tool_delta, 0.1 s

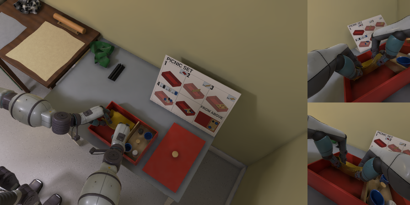R -155 1221 442, -9 90 42, 43 -35 83, 0, tips 21 46 154, 25 66 155, 5 61 155. L -227 1219 495, 43 90 4, -65 34 -68, 0, tips 21 -45 154, 31 -63 155, 6 -62 155. Base. Camera 1287, 1 90 45, 100 -1 0

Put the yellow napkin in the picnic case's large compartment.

R501485502499500499500t503535485i504479491m502489494 L501516502501500500501t505466486i497522490m500510495 B500500500
